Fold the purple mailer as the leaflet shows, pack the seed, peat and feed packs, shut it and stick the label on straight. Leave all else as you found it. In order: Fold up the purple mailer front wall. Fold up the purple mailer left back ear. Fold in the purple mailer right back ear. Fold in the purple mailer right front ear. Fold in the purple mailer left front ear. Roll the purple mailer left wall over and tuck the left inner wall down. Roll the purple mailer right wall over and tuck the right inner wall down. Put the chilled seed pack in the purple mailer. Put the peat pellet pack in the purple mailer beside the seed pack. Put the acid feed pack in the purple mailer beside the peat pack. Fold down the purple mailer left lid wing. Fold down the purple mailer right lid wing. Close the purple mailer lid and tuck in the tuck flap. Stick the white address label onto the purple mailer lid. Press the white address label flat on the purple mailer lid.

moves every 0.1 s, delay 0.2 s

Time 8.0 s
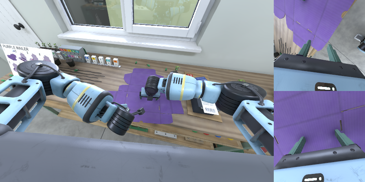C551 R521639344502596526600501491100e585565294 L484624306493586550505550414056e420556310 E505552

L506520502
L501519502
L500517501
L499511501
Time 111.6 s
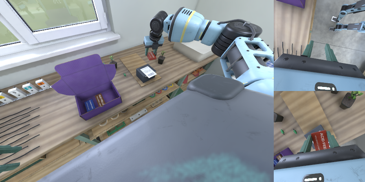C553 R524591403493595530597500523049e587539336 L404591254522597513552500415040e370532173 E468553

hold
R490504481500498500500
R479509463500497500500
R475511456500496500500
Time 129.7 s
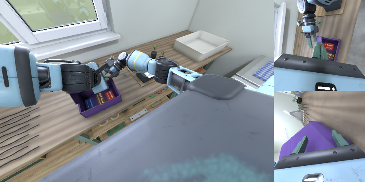C553 R439616361424547456519582554082e533571332 L462583335506571570539563433002e405509254 E468553

R505503490503499501500 L501504499506501504500
R504502492 L502506498513501508500
R501502496501500500500 L503508496520501512500
L503509497525501515500e507529517
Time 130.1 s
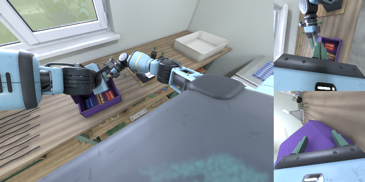C553 R440617359424547456518581557082e537572333 L462584335505568573537567435002e405510254 E468553

L503509499529501517500e513533521
L502510500532501519500e520540524
L502511501533502519500e514556519
L502511502533502519500e505569510
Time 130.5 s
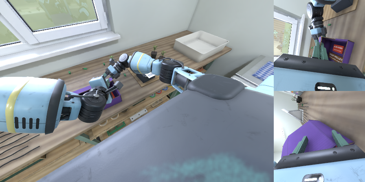C553 R440617358423548458517580558082e540572333 L463587333493538592521591464002e408521261 E468553

L500510502532501518500e502570502
L500510501526500515500e502558498
L500508500514500509500e500535496
L500507500504500503511e497517495
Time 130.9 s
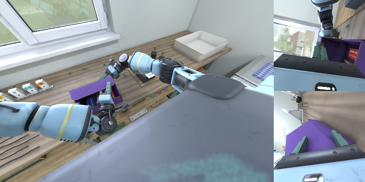C553 R440618358423548457518580558082e540572333 L463591334490488599494599511002e412548266 E468553

R501499499 L499506501499500500500e495510495
L499510501496500498500e493510494
R501501499 L498514502491500495500e489512491
R501501498500499500500 L498517502486500493511e487510489
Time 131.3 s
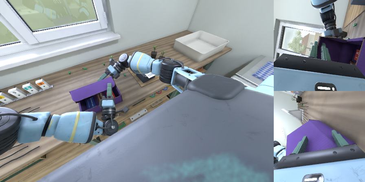C553 R440617358423548457517580558082e540572333 L463594334491475596487596524013e411558264 E468553

R501502498501498500500 L498519501483500491500
R501502498502498500500 L499518500481500489510
R502502498503498500500 L499518499480499489500
R502502498504498500500 L500516498480499489503
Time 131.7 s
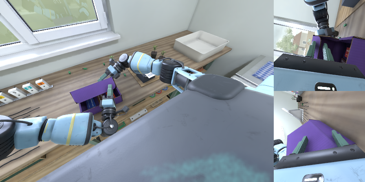C553 R440618358424548457516579559082e540572333 L463600334491492599496600508025e407562261 E468553

R502503498504497500500 L500514497480500489500e491490497
R502503498505497500500 L501513496481500489500e492488497
R502503497506496500500 L501515494480499489500e493490497
R503503497506496500500 L502516493481499489500e494492497
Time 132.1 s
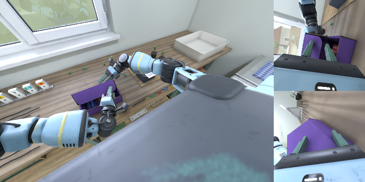C553 R440618357424550458514575564082e541572334 L464606333492521597511597480040e403560259 E468553

R503504497507495500500 L503517492482499489500
R503506496509494500500 L503517493483499490500
R503507495510494499500 L503517494486500492500
R503507496511493498500 L502517494489500494500
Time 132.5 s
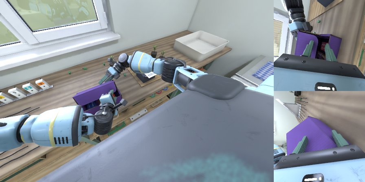C553 R441618356426553459509569572082e542571334 L466612330497547588526586456039e400557257 E468553

R503508496511493497500e500491504 L502515495493500496500
R503508496512493496500e500490504 L501512496
R503508496511493496500 L501509496
R503508497509494496500 L501505498
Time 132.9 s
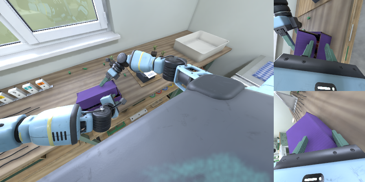C553 R442619355430560461503558582082e543569335 L467619327502560580533575443039e399559256 E468553

R502509497
R502508498 L499498501500499500500
R502508498502499498500
hold
